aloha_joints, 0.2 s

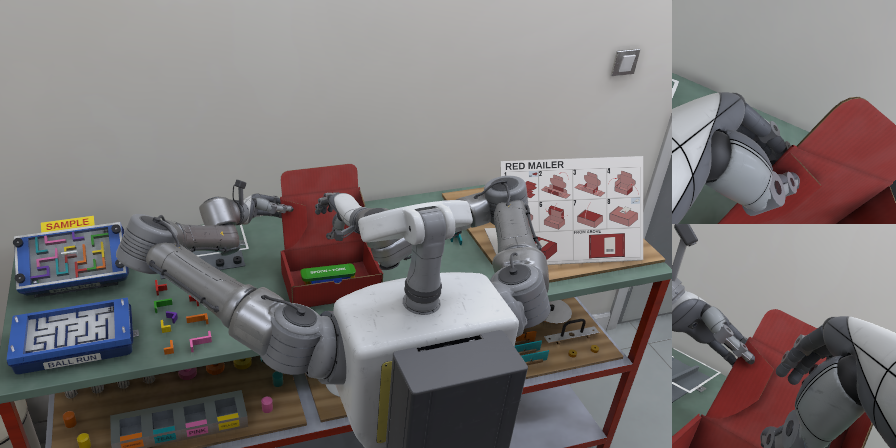R joints 79 44 -85 129 7 -84 111, 623 24 219, 52 26 -81, 84 5 55, 55, tips 13 16 134, 25 86 136, 7 87 136, -11 88 131. L joints 88 60 -108 94 50 13 138, 750 95 195, -10 -95 -29, -96 1 28, 1, tips 18 -44 132, 24 -61 134, 6 -61 134, -11 -61 131. Torso joints 693. Base. Camera -843 435 1274, 79 -24 -57, -28 -96 1
[1.530, 1.051, -1.877, 1.643, 0.871, 0.219, 2.402, 0.00, 0.018, -0.044, 0.132, 0.024, -0.061, 0.134, 0.006, -0.061, 0.134, -0.011, -0.061, 0.131, 1.382, 0.763, -1.475, 2.245, 0.127, -1.462, 1.932, 0.53, 0.013, 0.016, 0.134, 0.025, 0.086, 0.136, 0.007, 0.087, 0.136, -0.011, 0.088, 0.131, 0.693, 0.000, 0.000, 0.000]

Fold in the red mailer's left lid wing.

[1.522, 1.045, -1.879, 1.640, 0.868, 0.214, 2.401, 0.00, 0.020, -0.067, 0.121, 0.023, -0.048, 0.129, 0.006, -0.056, 0.132, -0.011, -0.057, 0.130, 1.433, 0.847, -1.363, 2.207, 0.344, -1.224, 1.886, 0.52, 0.013, 0.014, 0.134, 0.025, 0.086, 0.136, 0.007, 0.086, 0.136, -0.011, 0.087, 0.131, 0.692, 0.000, 0.000, 0.000]
